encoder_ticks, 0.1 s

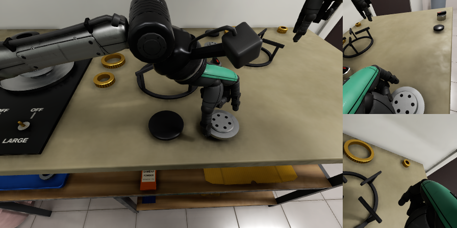R joints 128 56 -93 80 69 -80 52, 690 -376 101, 0 0 -100, 88 -47 0, 30, tips 14 16 124, 15 78 125, 6 43 74, -10 40 66, -22 39 59. L joints 107 29 -78 115 83 -60 45, 435 -116 34, -27 -23 -94, -65 76 0, 59, tips 15 3 124, 15 -99 126, 6 -43 74, -10 -41 66, -21 -39 59. Torso joints 91. Base. Camera 240 -2 284, 63 -2 -77, -2 -100 1
3502,2685,992,2957,2829,1140,2639,30,14,16,124,15,78,125,6,43,74,-10,40,66,-22,39,59,3264,2377,1157,3359,2987,1368,2565,59,15,3,124,15,-99,126,6,-43,74,-10,-41,66,-21,-39,59,91,0,0,2048

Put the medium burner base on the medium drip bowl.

3503,2685,992,2958,2829,1140,2639,30,15,16,124,15,78,125,6,43,74,-10,40,66,-21,39,59,3260,2381,1133,3363,2971,1390,2568,54,15,-2,124,15,-98,126,6,-43,73,-10,-41,65,-21,-39,59,91,0,0,2048
